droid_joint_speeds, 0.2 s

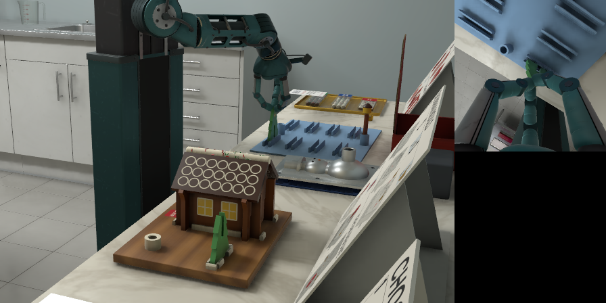R joints -62 -25 114 43 -50 124, 125 258 906, -5 26 -97, 19 -95 -26, 0, tips 0 -1 146, 9 5 150, -9 5 150. Torso joints 840. Base. Camera 858 -1068 1234, -53 80 -29, 83 56 2

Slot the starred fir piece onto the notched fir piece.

[0.00, -0.03, 0.32, -0.15, -0.21, 0.24, 0.88, 0.000, 0.000, 0.000, 0.000, 0.000, 0.000, 0.000, 0.000, 0.000, 0.000, 0.000, 0.000, 0.00]
